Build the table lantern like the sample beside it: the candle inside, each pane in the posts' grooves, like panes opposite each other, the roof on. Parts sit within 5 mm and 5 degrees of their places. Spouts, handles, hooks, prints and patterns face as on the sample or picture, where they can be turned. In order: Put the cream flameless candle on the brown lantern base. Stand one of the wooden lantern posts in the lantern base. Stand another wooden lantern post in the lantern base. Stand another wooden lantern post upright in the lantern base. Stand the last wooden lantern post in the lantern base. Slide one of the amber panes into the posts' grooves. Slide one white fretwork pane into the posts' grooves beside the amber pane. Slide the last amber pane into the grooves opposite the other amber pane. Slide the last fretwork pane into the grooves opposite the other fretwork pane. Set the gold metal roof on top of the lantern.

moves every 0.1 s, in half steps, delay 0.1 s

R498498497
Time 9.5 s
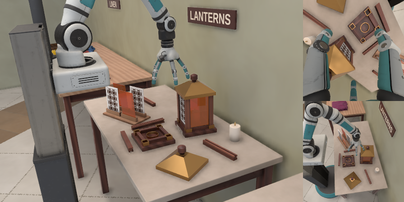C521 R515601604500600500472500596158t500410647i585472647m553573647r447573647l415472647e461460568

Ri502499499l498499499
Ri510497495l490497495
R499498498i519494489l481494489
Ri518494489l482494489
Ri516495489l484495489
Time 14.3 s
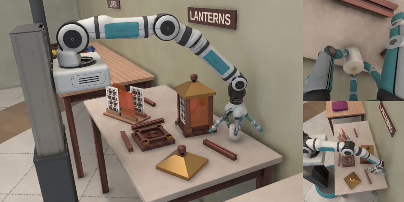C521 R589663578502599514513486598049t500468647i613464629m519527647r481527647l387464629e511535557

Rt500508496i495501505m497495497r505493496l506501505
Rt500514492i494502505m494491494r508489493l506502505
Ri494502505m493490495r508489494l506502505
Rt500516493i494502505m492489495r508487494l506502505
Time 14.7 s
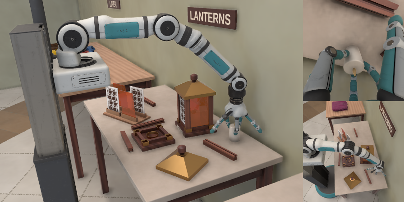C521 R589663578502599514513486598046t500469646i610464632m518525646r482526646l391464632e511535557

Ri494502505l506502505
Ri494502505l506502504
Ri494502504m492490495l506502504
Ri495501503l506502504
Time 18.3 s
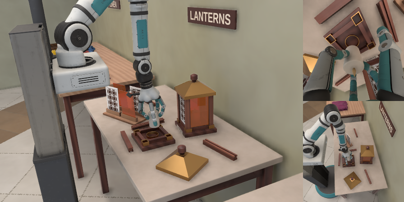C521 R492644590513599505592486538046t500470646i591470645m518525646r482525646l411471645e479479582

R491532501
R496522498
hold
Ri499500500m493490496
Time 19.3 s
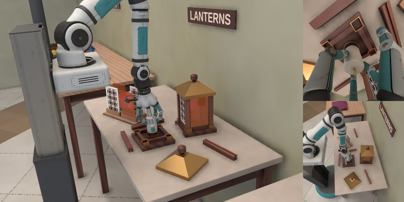C521 R490650591513599505592486538046t500470646i590471645m518525646r482525646l411471645e482486588

hold
hold
hold
R496500498
R496506498503500501500
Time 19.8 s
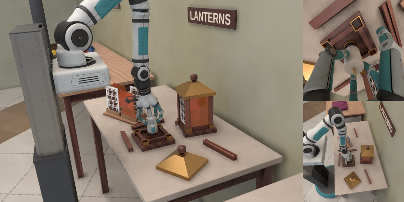C521 R490651591513599505592486538046t500470646i590471645m518525646r482525646l411471645e483487588

R498508497
R498508497503500501500
R495508496
R498506497502500499500
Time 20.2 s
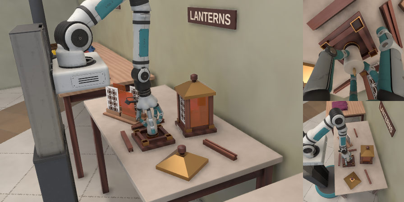C521 R490653591513599507592486538046t500470646i590471645m518525646r482525646l411471645e484489588

R499508498
R499512498
R498514497
R498514497
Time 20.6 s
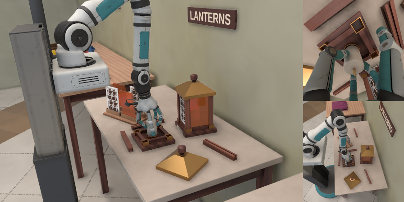C521 R490655591513599507592485537046t500470646i590471645m518525646r482525646l411471645e485492589

R501508497
hold
hold
hold
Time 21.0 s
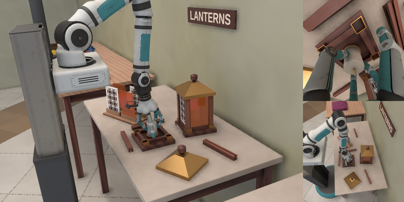C521 R490658591513599507592485537046t500470646i590471645m518525646r482525646l411471645e487494590

Rt500508497m496495498r504493498
R499496498t500499500m500499500r500499500
Rm500501500r500501500
Rm500501500
Rt500500499m500501500r500501500
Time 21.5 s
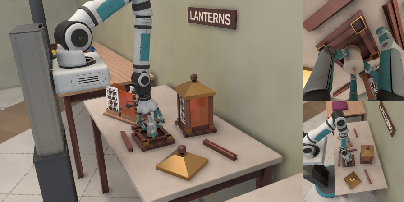C521 R490657591513599507592485537049t500468646i590471645m519526647r481526647l411471645e486494589

Rt500499500m501501500
Rt500495500i501500499m503504499r497504499l498500499
Rt500491500i512496493m506507499r494508499l488496493
Rt500491501i513496492m506507500l484495490
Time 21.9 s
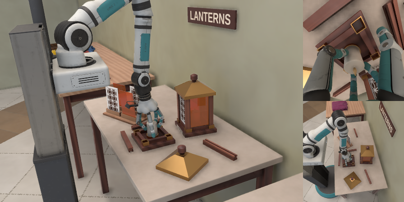C521 R490657591513599507592485537055t500465646i590470644m520529646r480529646l410471645e486494589

Ri513496492r496505501l484495489
R498496497t500501501i515495489m499499501r500499501l485495489
R498484497t500505500m497497500r502497501
R499470498t500506500i507498494m497496500r503496500
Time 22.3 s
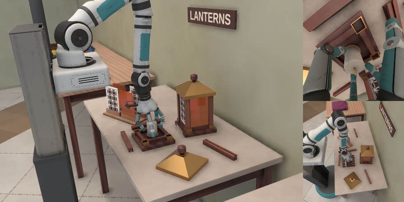C521 R490657591513599507592485537067t500459647i609465633m524533647r475534647l391465632e486493589

R501454497t500505500m497496500r503495500
R504444492t500501500m499499500r501498500
R530454477499502503500t500505498i501500499m497496499r503496499l501500501
R558474461498506504500t500501500i503499497m499499500r501499500l499500500
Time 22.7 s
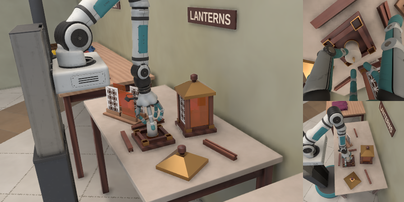C521 R491647590513599507592485537057t500464647i610464632m521530647r478530647l387463629e482484585

R579494457498506504500t500503499i503499497m499498499r502498499l501500500
R588508458495504503500t500507498i500500499m496495498r504494498l502501502
R591514460495500503500t500499500i504499496m500499500r500499500l499500499
R591516463497498502500i503499498l497499497
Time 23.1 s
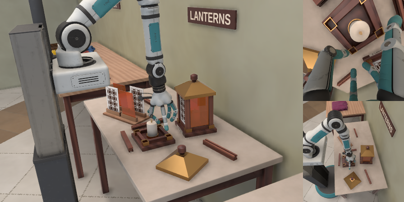C521 R509646581510599504593489534047t500470645i609465633m519526645r481526645l390464632e488483573

R590516462497498502500i502499498
R591516460497496502500i503499497l497499497
R593516459497494499500
R593518462497492499500
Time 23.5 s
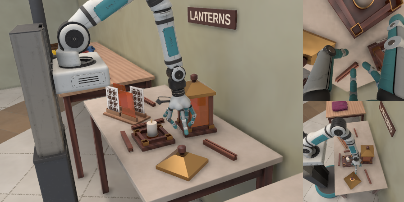C521 R529650573508600502592492538052t500466646i611464631m520527646r480527646l389464631e495489565

R592520465493490500500
R590522466490488499500
R586532474484486498500
R577542482482484498500
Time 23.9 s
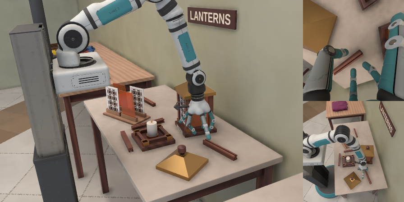C521 R549656566507600497589495545052t500466646i612464629m520527646r480527646l389464631e502499560

R550548493484486498500
R521548498489490498500
R503530501493494497500
hold
